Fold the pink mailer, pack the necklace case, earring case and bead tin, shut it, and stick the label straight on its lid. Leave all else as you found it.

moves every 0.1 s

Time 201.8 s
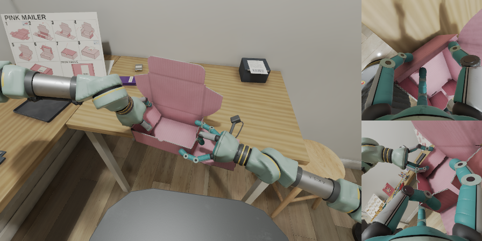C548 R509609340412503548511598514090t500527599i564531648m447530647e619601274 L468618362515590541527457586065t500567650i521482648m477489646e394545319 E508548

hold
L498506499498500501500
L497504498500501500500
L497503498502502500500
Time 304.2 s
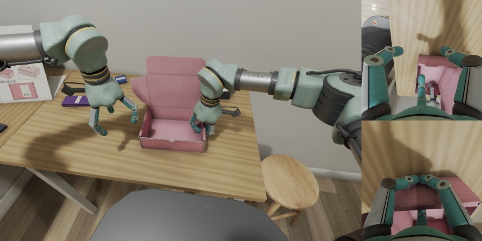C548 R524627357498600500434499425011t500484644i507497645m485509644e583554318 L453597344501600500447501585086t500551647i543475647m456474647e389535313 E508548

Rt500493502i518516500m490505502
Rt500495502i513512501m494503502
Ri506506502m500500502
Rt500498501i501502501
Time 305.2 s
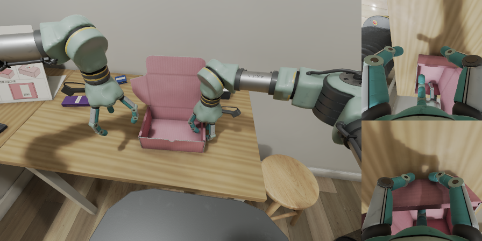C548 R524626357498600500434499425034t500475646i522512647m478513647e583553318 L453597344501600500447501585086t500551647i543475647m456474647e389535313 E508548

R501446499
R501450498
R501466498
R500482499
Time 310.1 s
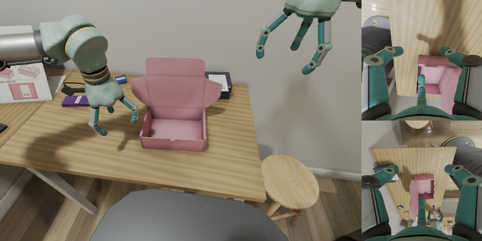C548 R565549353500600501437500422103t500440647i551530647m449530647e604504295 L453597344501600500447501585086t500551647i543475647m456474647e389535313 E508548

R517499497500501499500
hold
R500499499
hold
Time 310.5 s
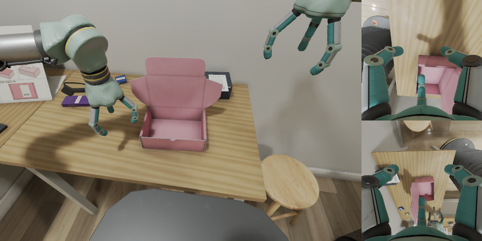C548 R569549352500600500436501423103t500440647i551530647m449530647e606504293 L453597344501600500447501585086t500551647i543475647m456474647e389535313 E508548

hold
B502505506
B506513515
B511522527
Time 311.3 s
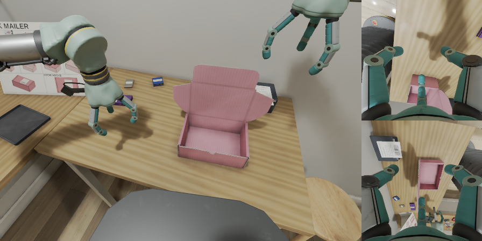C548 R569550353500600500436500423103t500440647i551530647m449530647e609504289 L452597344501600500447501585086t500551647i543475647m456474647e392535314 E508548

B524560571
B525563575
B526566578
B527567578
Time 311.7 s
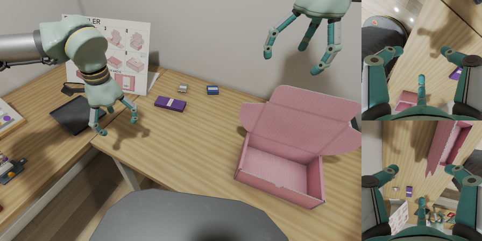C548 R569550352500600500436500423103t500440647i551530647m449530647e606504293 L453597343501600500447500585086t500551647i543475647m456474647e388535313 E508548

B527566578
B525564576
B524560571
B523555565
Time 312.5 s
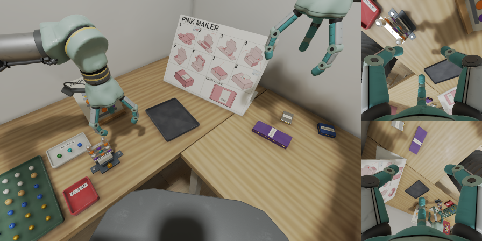C548 R570549352501600500436501423103t500440647i551530647m449530647e610504290 L454597343502600500447501585086t500551647i543475647m456474647e393535313 E508548

B507514518
hold
hold
hold
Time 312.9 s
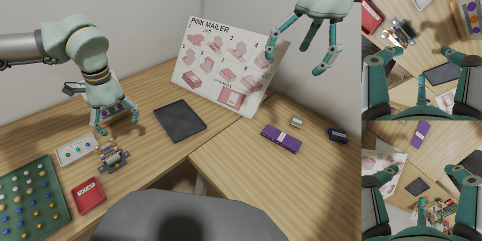C548 R570549352501600500436501423103t500440647i551530647m449530647e607504293 L454597343501600500447500585086t500551647i543475647m456474647e389535313 E508548

hold
hold
hold
hold
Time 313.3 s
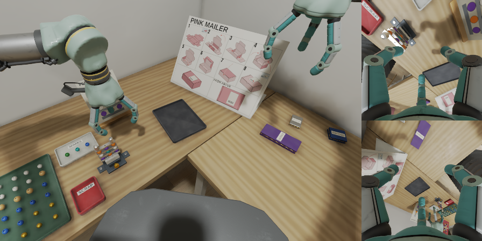C548 R569550352501600500436501423103t500440647i551530647m449530647e606504293 L453597344501600500447501585086t500551647i543475647m456474647e389535313 E508548

hold
hold
E496499
E480499
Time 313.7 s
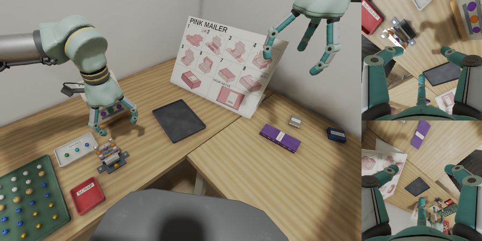C548 R569550353501600500437501423103t500440647i551530647m449530647e606504294 L452597343501600500447501585086t500551647i543475647m456474647e388535312 E508548

E452498
E417498
E385497
E361496
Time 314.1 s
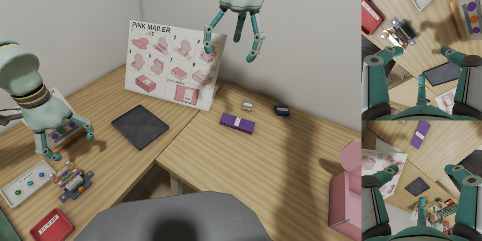C548 R525550368500600501466501406103t500440647i551530647m449530647e580504325 L419597320501600501421501562086t500551647i543475647m456474647e369535270 E488547

E349495
E348495
E360496
E384497
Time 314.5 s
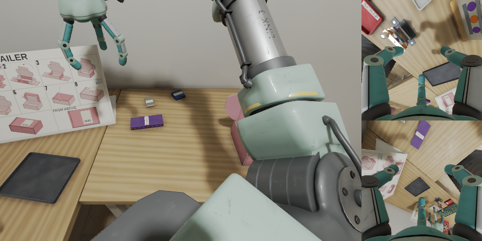C546 R444550356500600501527501404103t500440647i551530647m449530647e513504353 L385597256501600501400501505086t500551647i543475647m456474647e373536186 E453546

E417498
hold
hold
hold
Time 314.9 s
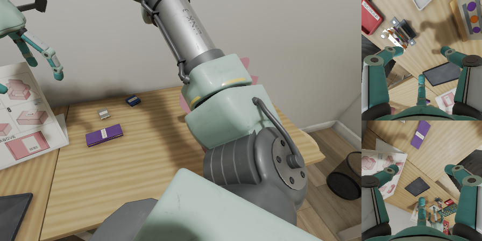C546 R419550341500600501547501412103t500440647i551530647m449530647e487504352 L383597230500600501401501483086t500551647i543475647m456474647e387536159 E440546

hold
hold
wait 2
R506480508
R512465518499501500500
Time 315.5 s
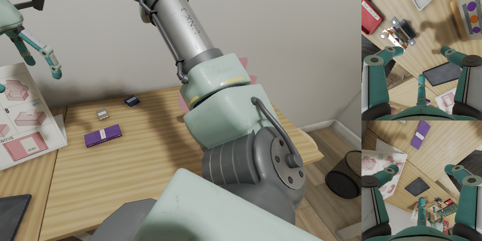C546 R419547342500600501547501412103t500440647i551530647m449530647e487504352 L383598229500600501402501483086t500551647i543475647m456474647e387536158 E440546

R523466536499502500500
R530487546
R526523541500502500500
R516553526 L501499501
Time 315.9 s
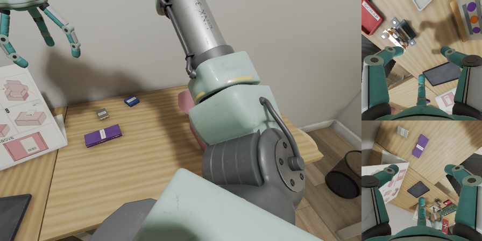C546 R426543354500600500546500411103t500440647i551530647m449530647e495501355 L383597229500600501402500483086t500551647i543475647m456474647e387536159 E440546

R507574511
R504579505
R504579503
R504578502
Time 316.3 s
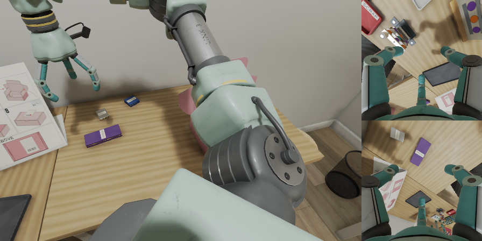C546 R428573358500600500545500411103t500440647i551530647m449530647e499517364 L383598229500600501401501483086t500551647i543475647m456474647e387536158 E440546

R504579503
R504579503
R504579504
R504575503
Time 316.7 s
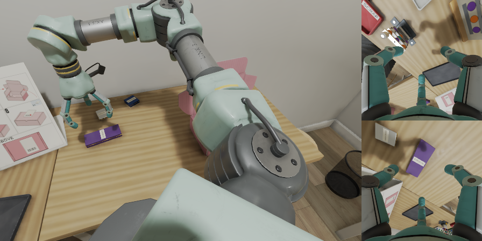C546 R429601359500600500545500411103t500440647i551530647m449530647e499533368 L383597229500600501402500483086t500551647i543475647m456474647e387536158 E440546

R503556502
R502533501
R501512500
hold
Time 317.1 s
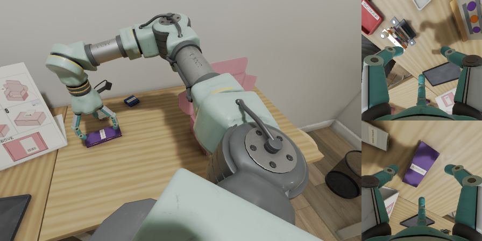C546 R430613359500600500545500411103t500440647i552530647m449530647e499541370 L383598229500600501401500483086t500551647i543475647m456474647e387536158 E440546

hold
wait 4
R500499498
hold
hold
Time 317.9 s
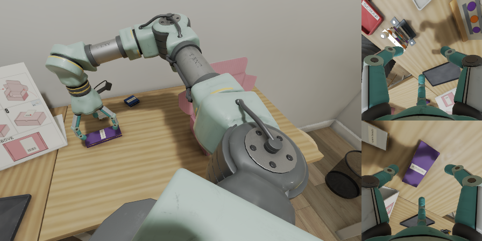C546 R429613359500600500545500411103t500440647i552530647m449530647e498542370 L383598229500600501402501483086t500551647i543475647m456474647e387536158 E440546

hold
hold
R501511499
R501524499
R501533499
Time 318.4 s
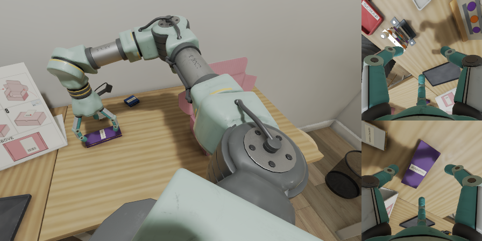C546 R429617359500600500545500411103t500440647i552530647m449530647e498543370 L383598229500600501401500483086t500551647i543475647m456474647e387536158 E440546

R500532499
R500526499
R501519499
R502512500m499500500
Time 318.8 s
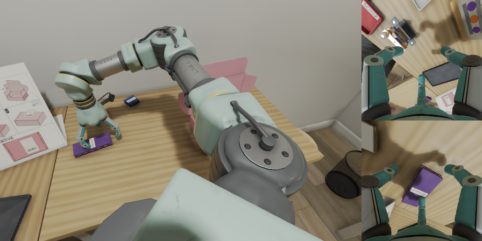C546 R429625359499600499545500411102t500440647i551530647m450530646e497549370 L383598229500600501401500483086t500551647i543475647m456474647e387536158 E440546

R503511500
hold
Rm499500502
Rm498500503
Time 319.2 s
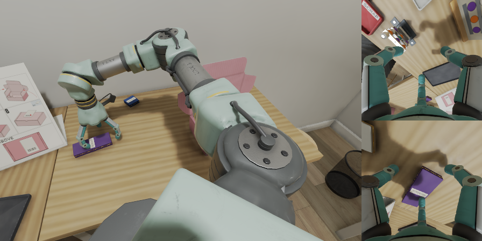C546 R428626359497600497545499411103t500440647i552530647m449530645e497550370 L382598229500600501401500483086t500551647i543475647m456474647e387536159 E440546

R503506499
R502495498
R500485496
R494481488m498500502
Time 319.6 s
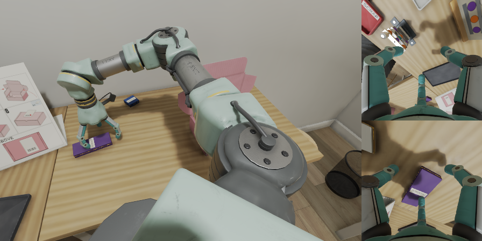C546 R429624359499600498545499411104t500440647i552530647m447530647e497549370 L382598229500600501402501483086t500551647i543475647m456474647e387536158 E440546

R489482479m500500501
R486489472m501500499
R486494472
R489497480
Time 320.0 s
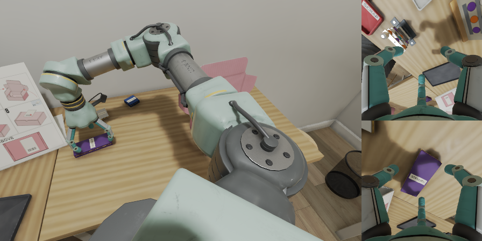C546 R424620351500600500545500411103t500440647i552530647m448530647e492546368 L383597229500600501402500483086t500551647i543475647m456474647e387536158 E440546

R495499490500499500500
hold
hold
hold
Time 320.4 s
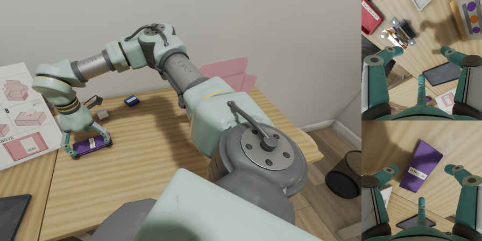C546 R423620349500600500546500411103t500440647i552530647m448530647e490546367 L383598229500600501402501483086t500551647i543475647m456474647e387536158 E440546

hold
hold
R501509499
R500518499
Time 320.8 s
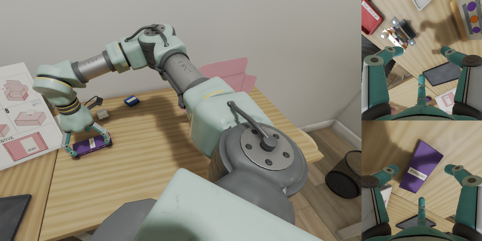C546 R423621349500600500546500411103t500440647i552530647m448530647e490546367 L383598229500600501401501483086t500551647i543475647m456474647e387536158 E440546

R501522499
R501519500
R501511500
hold
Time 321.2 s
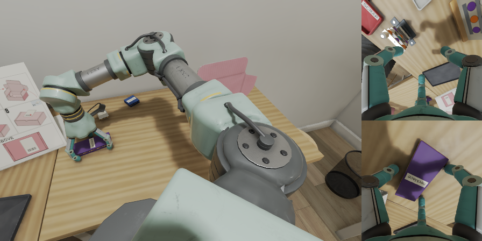C546 R423628348500600500546500411103t500440647i552530647m448530647e489551366 L383598229500600501402501483086t500551647i543475647m456474647e387536158 E440546

hold
hold
Rt500505500i497498500m504498500
hold
Ri496498500m504498500
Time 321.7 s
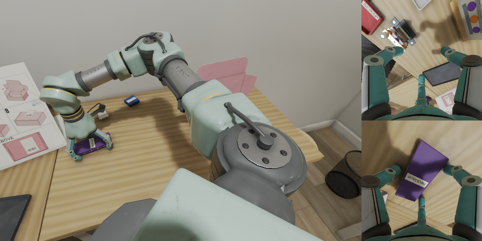C546 R423628348500600500546500411097t500444647i549528647m451528647e489551366 L383598229500600501401501483086t500551647i543475647m456474647e387536158 E440546

Rt500502500i496498500m504498500
Ri496498500m504498500
Rt500502500i496498500m504498500
Rt500502500i496498500m504498500
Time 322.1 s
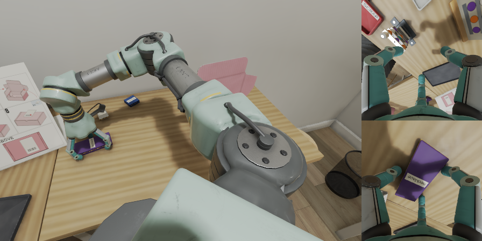C546 R423628348500600500546500411090t500446647i545526647m455526647e489551366 L383598229500600501402501483086t500551647i543475647m456474647e387536158 E440546

Rt500503500i496498500m504498500
Rt500504500i496498500m504497500
Rt500505500i496497500m504497500
Rt500505500i496497500m504497500
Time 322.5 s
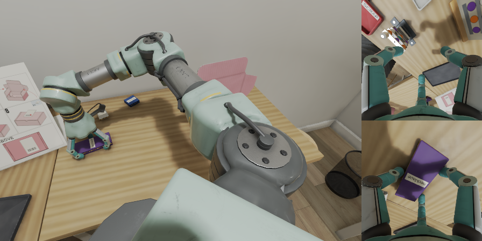C546 R423628348500600500546500411078t500451647i540523647m460523647e489551366 L383598229500600501402501483086t500551647i543475647m456474647e387536158 E440546

Rt500505500i496497500m504498500
Rt500505500i495497500m505498500
Rt500499500m501500500
Rt500503499i496497499m504497499
Rt500510498i491494497m510493497
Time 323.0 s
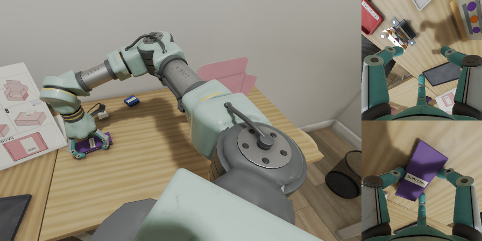C546 R423628348500600500546500411071t500453647i536521647m464522647e489551366 L383598229500600501402501483086t500551647i543475647m456474647e387536158 E440546

Rt500516497i485491495m516489495
Rt500516497i486490496m513490496
Rt500518497i489490497m511489497
Ri493489498m507490498
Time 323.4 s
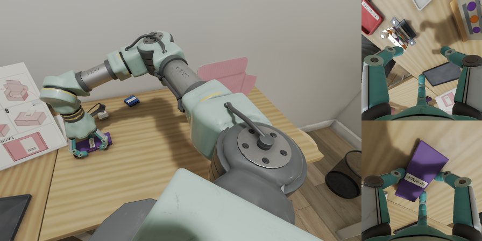C546 R423628348500600500546500411060t500455646i528520645m472520645e489551366 L383598229500600501402501483086t500551647i543475647m456474647e387536158 E440546

Rt500517497i494488498m506489498
Rm506488498
Ri495487497m505488497
hold
R501488499
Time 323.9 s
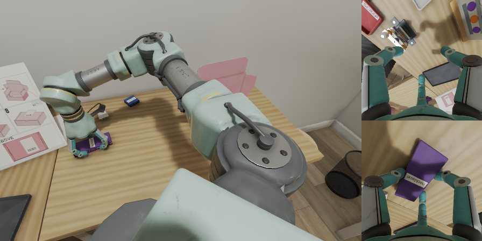C546 R423628348500600500546500411060t500454647i529519646m472519645e489551366 L383598229500600501402501483086t500551647i543475647m456474647e387536158 E440546

R501470499i496487497m504488498
R501452500
R501443500t500517497i489492496m510492496
R507444499e505465499
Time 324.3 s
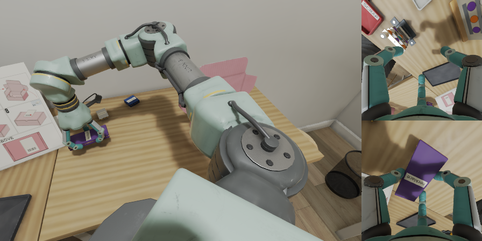C546 R423616349500600500546500411060t500454647i529519645m472519645e490544367 L383598229500600501401501483086t500551647i543475647m456474647e387536158 E440546

R515449497500501500500
R529458496i492490497
R544468494500502500500i493489497m507490498
R557477492
